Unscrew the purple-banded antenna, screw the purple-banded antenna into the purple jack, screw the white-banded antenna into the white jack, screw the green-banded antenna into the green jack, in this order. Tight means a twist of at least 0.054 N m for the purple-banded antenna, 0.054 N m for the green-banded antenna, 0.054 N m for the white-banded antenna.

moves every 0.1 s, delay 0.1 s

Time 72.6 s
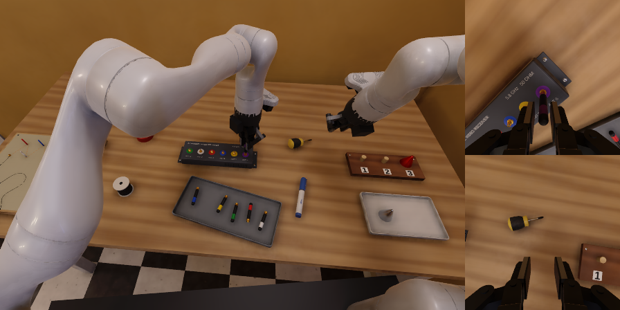C552 R571621369496590544600500508027e582506268 L508645373500600500569500428018e467545309

L499501500500473500500
L500500500500473500500
L501500500500473500500
L500501500500473500500
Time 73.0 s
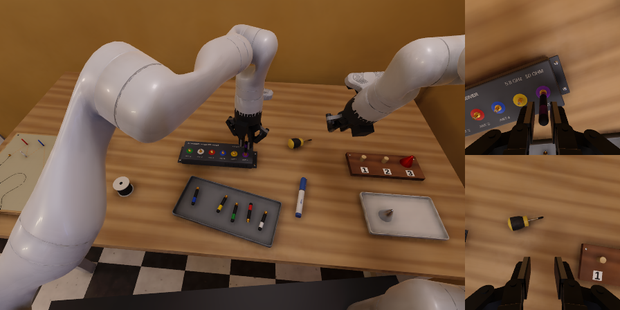C552 R571621369496590544600500508027e582506268 L508645373500600500595500468018e470545307

L500500500500473500500
L500500500500473500500
L500500500500473500500
L500501500500473501500
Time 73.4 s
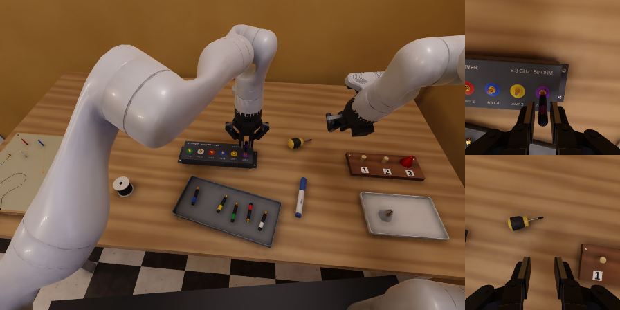C552 R571621369496590544600500508027e582506268 L508645373500600500600500505018e471546306

L500500500500473501500
L500500500500473500500
L500499500500474500500
L500500500500474500500e508503495
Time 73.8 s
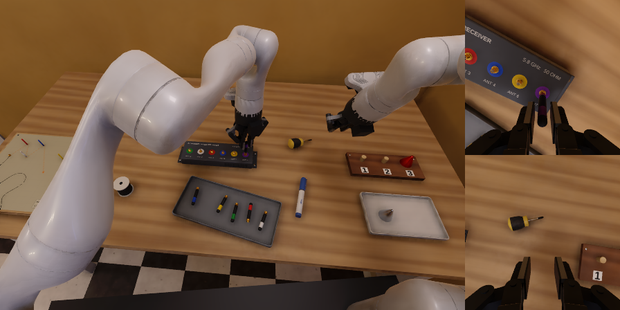C552 R571621369496590544600500508027e582506268 L508645373500600500589500546018e474547305

L500500500500473500500
L500500500500473500500
L500500500500473500500
L500501499500473500500
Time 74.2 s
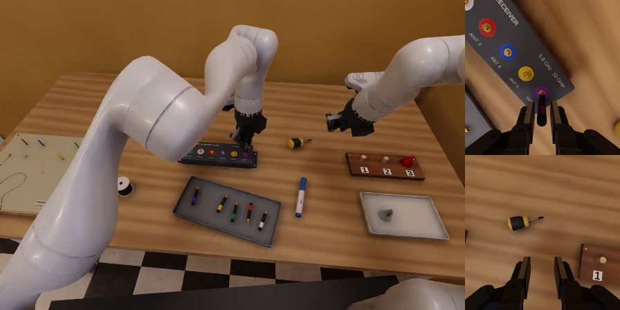C552 R571621369496590544600500508027e582506268 L508644373500600500562500578018e477548303

L499501500500473500500
L500500500500473500500
L501500500500473500500
L500500500500473501500
